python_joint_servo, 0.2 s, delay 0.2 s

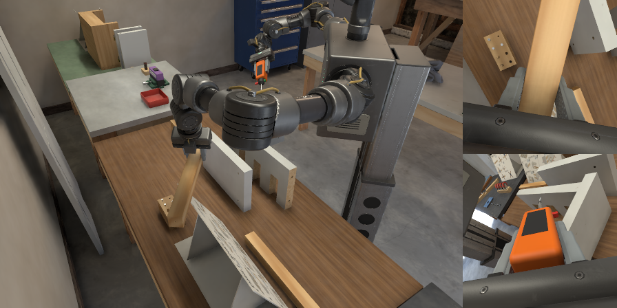R joints 103 79 -118 109 -36 59 71, 390 -324 347, -14 92 -36, 90 -3 -44, 42. L joints 113 57 -113 110 -65 20 64, 494 324 320, 5 -34 -94, -99 -13 0, 38. Torso joints 807. Base. Camera 188 1114 937, 19 -79 -59, -97 -23 -1
right.servo_j([1.805, 1.385, -2.054, 1.910, -0.630, 1.034, 1.242])
right.gripper.move(0.042)
left.servo_j([1.974, 0.994, -1.970, 1.920, -1.127, 0.350, 1.113])
left.gripper.move(0.038)
torso.move(0.807)
base.move(0.000, 0.000, 0.000)

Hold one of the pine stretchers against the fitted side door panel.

right.servo_j([1.798, 1.391, -2.056, 1.912, -0.618, 1.036, 1.245])
right.gripper.move(0.032)
left.servo_j([1.913, 0.691, -1.909, 1.920, -1.060, 0.377, 1.105])
left.gripper.move(0.028)
torso.move(0.808)
